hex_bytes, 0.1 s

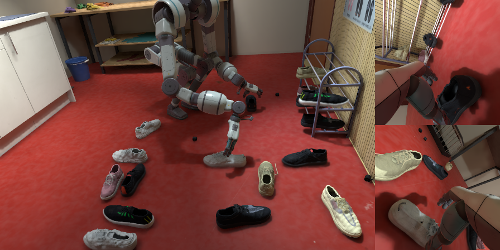R 146 981 1327, -37 93 8, -20 1 -98, 108, tips 21 -6 153, 30 122 155, 6 122 155. L 444 990 2042, 9 82 57, -99 0 16, 108, tips 21 6 153, 30 -122 155, 6 -122 155. Base. Camera 1109, -6 51 86, 99 11 0

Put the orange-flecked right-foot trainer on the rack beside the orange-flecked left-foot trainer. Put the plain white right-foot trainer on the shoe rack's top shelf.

809800812800800800195800800800800800800800800800800800800800800800180800800800800800800800800800800800800
